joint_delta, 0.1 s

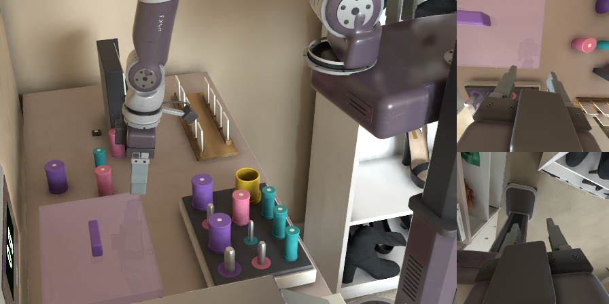R joints -20 -8 30 134 0 25 0, 258 -114 1076, -1 0 -100, 34 -94 0, 56. L joints 72 30 44 92 -2 6 2, 176 541 909, 4 13 -99, 95 -33 -1, 66. Torso joints 816. Base. Camera -773 819 1616, 75 -37 -56, -44 -90 0

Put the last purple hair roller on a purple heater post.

R499500500500500500501500 L472534478456509532489500 B500500500
